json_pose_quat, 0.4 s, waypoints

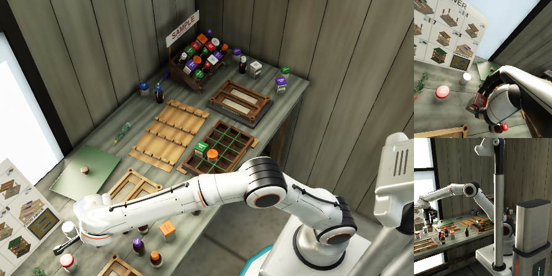R 661 389 130, 0 0 -100, 89 -46 0, 35, tips 22 38 177, 34 94 178, 9 94 178, -14 60 80, -31 59 73. Base. Camera 60 653 1288, 35 -52 -78, -83 -55 -1
{"arm": {"position": [0.661, 0.389, 0.130], "rotation": [0.001, 0.854, 0.520, -0.001], "gripper": 0.035, "thumb": [0.022, 0.038, 0.177], "index": [0.034, 0.094, 0.178], "middle": [0.009, 0.094, 0.178], "ring": [-0.014, 0.060, 0.080], "little": [-0.031, 0.059, 0.073]}, "base": [0.000, 0.000, 0.000]}

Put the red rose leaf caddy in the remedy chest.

{"arm": {"position": [0.651, 0.337, 0.174], "rotation": [0.002, 0.843, 0.538, -0.001], "gripper": 0.020, "thumb": [0.023, 0.055, 0.172], "index": [0.033, 0.086, 0.176], "middle": [0.008, 0.085, 0.175], "ring": [-0.015, 0.062, 0.079]}}
